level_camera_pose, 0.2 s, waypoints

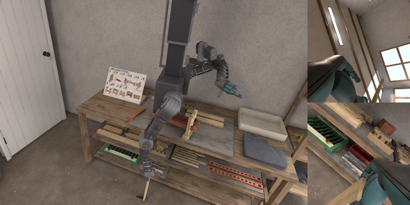R 89 1470 1099, 0 100 0, 25 0 97, 34, tips 15 14 124, 15 81 125, 6 45 62, -10 43 55. L 502 461 890, 50 0 -87, 77 47 44, 22, tips 16 -21 124, 15 -72 125, 7 -43 74, -10 -40 66. Base. Camera 1811, 5 52 85, 100 -9 0
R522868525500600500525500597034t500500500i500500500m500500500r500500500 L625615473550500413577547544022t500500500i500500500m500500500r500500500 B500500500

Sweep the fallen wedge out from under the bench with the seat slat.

R520868524499600499531501595019t502521496i502479497
